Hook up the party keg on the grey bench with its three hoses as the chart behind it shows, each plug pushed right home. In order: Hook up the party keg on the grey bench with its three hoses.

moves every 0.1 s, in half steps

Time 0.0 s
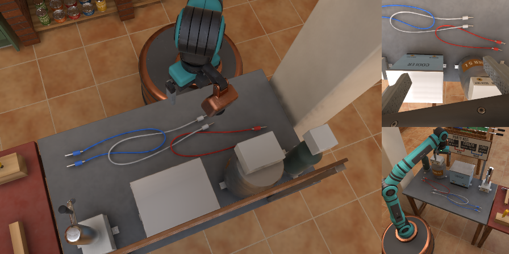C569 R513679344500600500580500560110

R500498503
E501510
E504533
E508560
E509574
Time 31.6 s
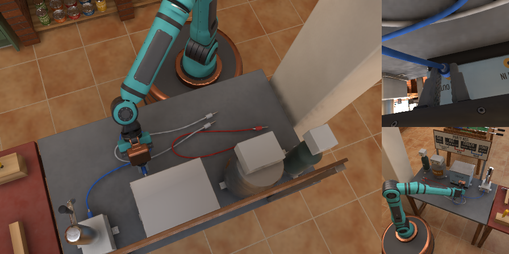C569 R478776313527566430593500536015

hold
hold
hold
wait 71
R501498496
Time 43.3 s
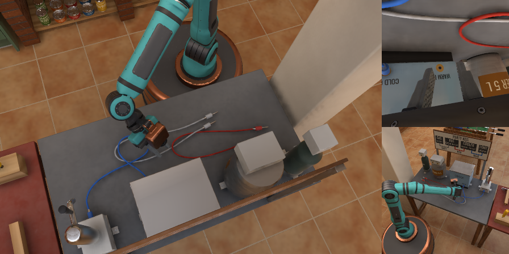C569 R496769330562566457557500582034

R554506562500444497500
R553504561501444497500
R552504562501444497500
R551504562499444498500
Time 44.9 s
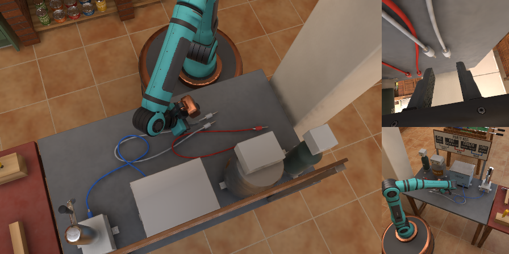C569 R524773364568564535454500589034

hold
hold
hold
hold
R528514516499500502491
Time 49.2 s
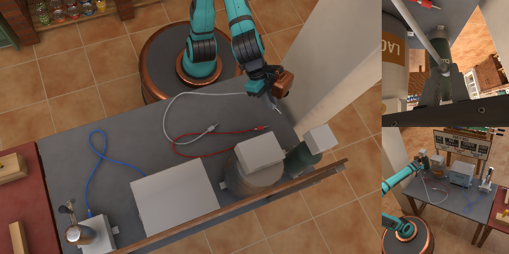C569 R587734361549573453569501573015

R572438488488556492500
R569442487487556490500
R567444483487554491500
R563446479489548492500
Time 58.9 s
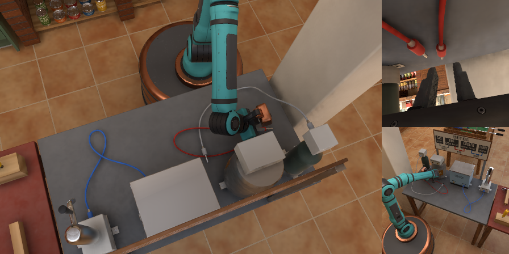C569 R588777359573565521472500596024

R523536506500528500500
R515538505
R508540503500508500500
R504538503
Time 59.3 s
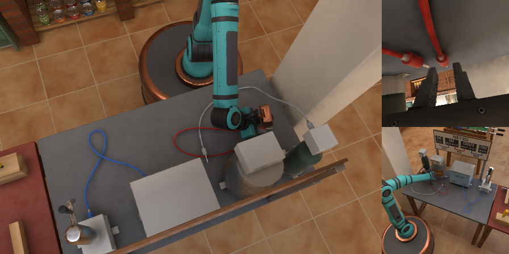C569 R592783359575565510487500599024

R500528502
R500516502
hold
hold
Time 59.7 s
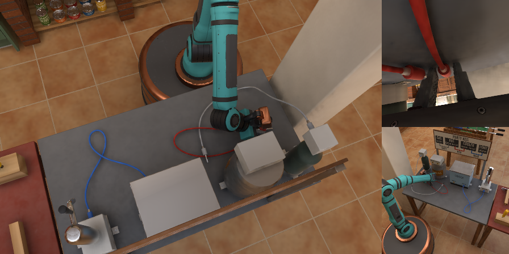C569 R592787359575565510488499599024

R500498502500500500476
hold
hold
hold
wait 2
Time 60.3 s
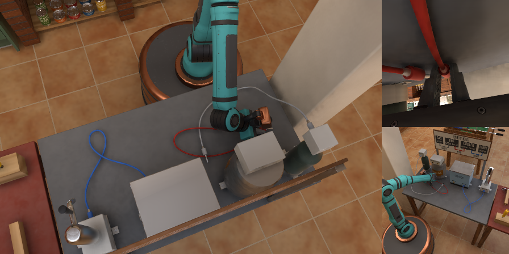C569 R592787359575565510488499599015

R486470498498506500500
R469444492498514500500
R447426486498522500500
R432426481500528500500
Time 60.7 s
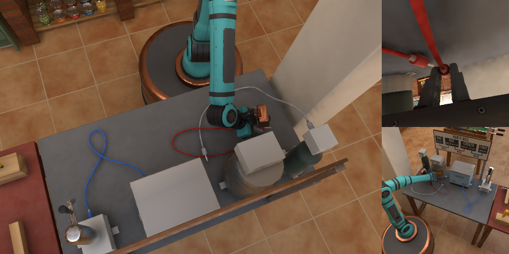C569 R587780358576565504494500600015

R418444474500536500500
R405462468500544500500
R392476466498550500500
R384486465498552500500
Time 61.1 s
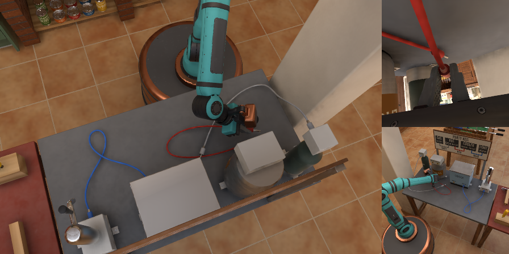C569 R573774353576564488516500599015

R379490465498554502500
R377494463500554502500
R376494462501556502500
R375494462501556502500
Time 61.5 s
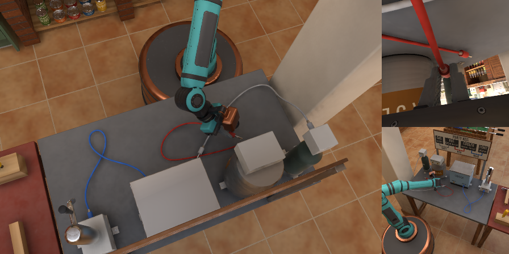C569 R555773347570565469542499591014

R374494463498556501500
R372494464498554501500
R372496464498554501500
R371496465498554501500
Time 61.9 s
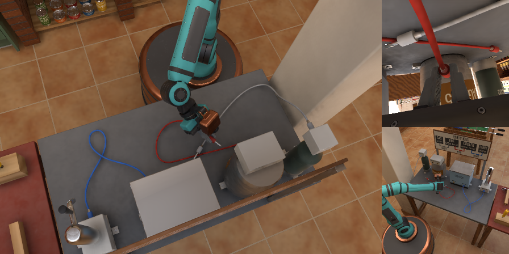C569 R537772342559564451565499576014

R372496464500556503500
R371496466500556503500
R373496464500556503500
R379496464499554502500
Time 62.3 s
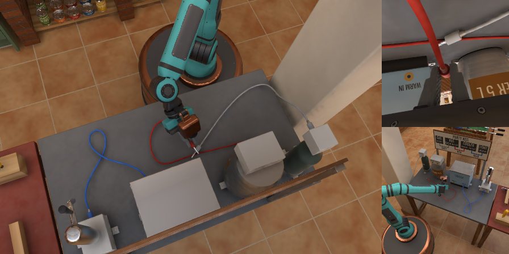C569 R520772337545565438581500558014

R396502457499548502500
R418510449499540502500
R453520439
R486528436
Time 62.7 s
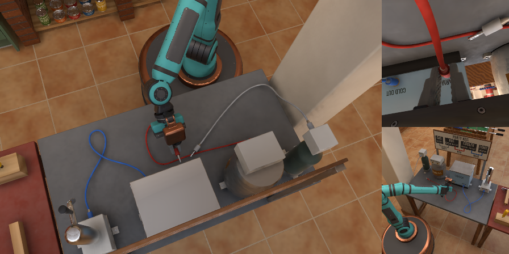C569 R506774328529565430592500538014

R504524450
R508516469
hold
hold
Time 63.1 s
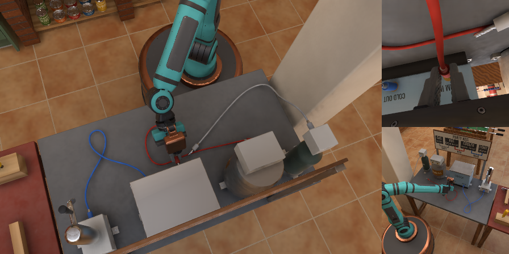C569 R507777323528565429593500537014

hold
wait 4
R501496503
hold
hold
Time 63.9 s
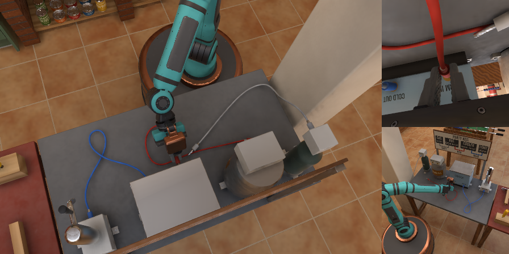C569 R507777323528565429593500537014

R501498492500502500500
R503498482502502501500
R505500476
R506498479502502501500
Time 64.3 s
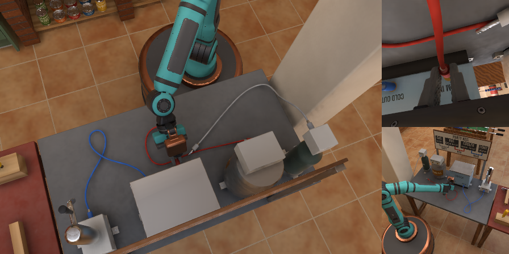C569 R508777320527565430593500536014

R507498483
R506498485
R507498481
R509498478
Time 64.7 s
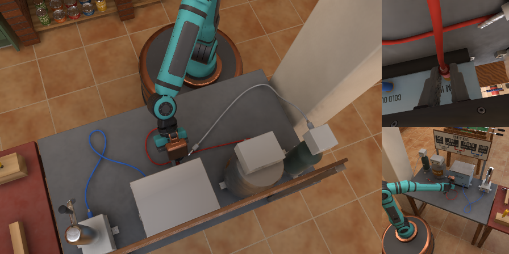C569 R508777318527566430593500536014

R512496475
R513496473
R513496471498500499500
R513496473
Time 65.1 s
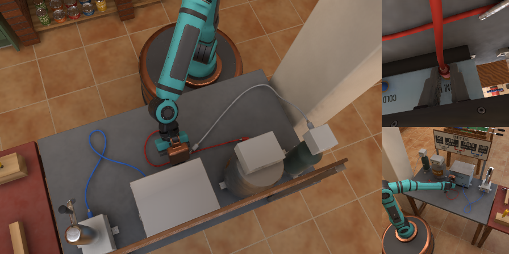C569 R510777314527566430593500536014

R509496476
R509498476
hold
R506496490
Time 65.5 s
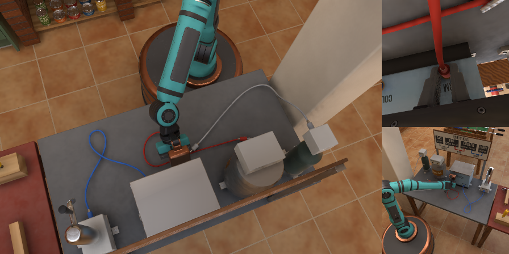C569 R511777312527566430593500536015

hold
hold
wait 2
R503496499
R500496504
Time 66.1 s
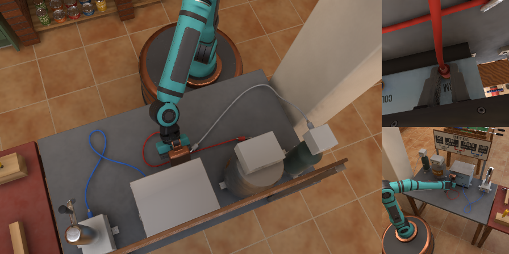C569 R511777312527566430593500536015

R500496506
hold
hold
hold
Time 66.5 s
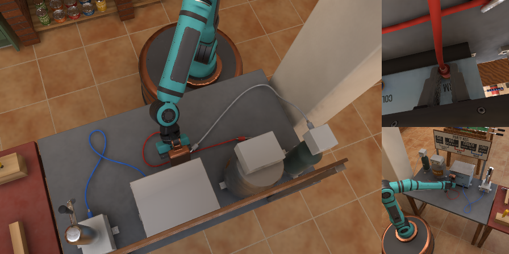C569 R511777312527566429593500536015

R500496504500500500519
hold
hold
hold
R494486515
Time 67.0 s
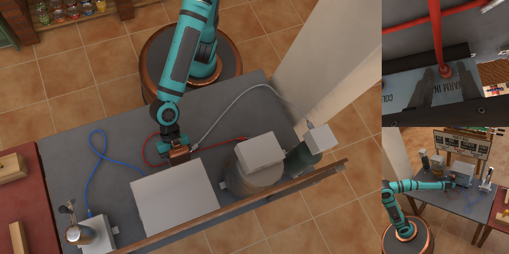C569 R511777312527566429593500536034

R486464537
R481438561500502500500
R479418578500506500500
R484402586500516500500
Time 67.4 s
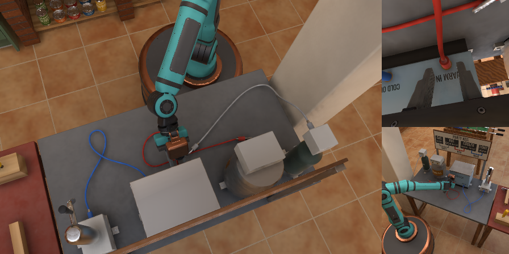C569 R508770319526565429594500535034

R495390588498528499500
R504378591498540499500
R511370592498548499500
R514372590498552501500
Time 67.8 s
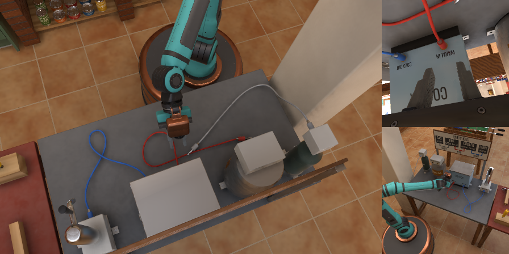C569 R508754332515565426598500519034

R518384585498552502500
R520406577498552502500
R524434566498552500500
R528464554498552500500
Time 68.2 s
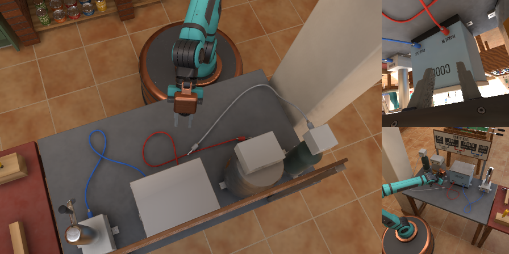C569 R511740342497565424600500496034

R531498540498550500500
R534524528498550500500
R540554514498550500500
R545580505498550501500
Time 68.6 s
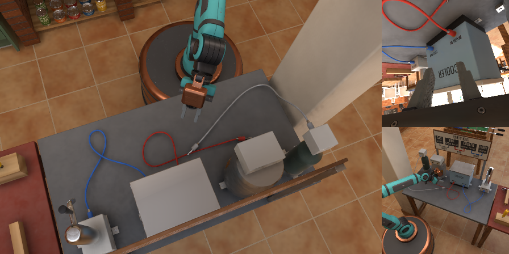C569 R516741348475565428595500468034

R549604496498550501500
R552622489498548501500
R556632486498548501500
R557640486498550501500
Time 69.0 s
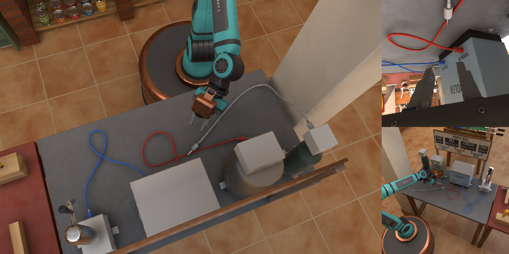C569 R524758347458565436584501445034

R549618487498542501500
R532580493
hold
R506514503499506499500
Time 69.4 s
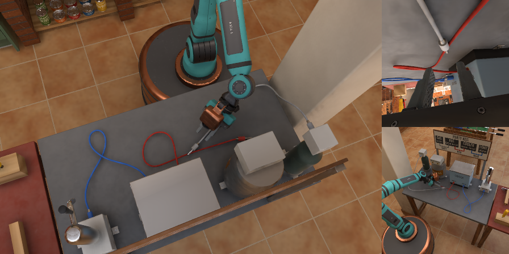C569 R530773345447564444573501432034

hold
hold
hold
hold
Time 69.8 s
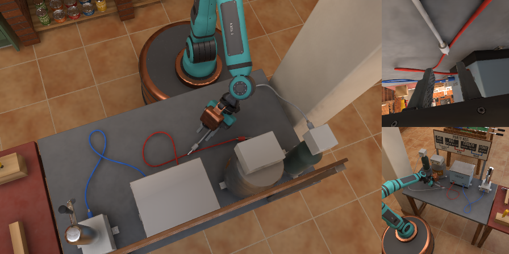C569 R530773346447564444572500431034

R488528487501496499489
R478554474501492499500
R475566471501490499500
R478558477
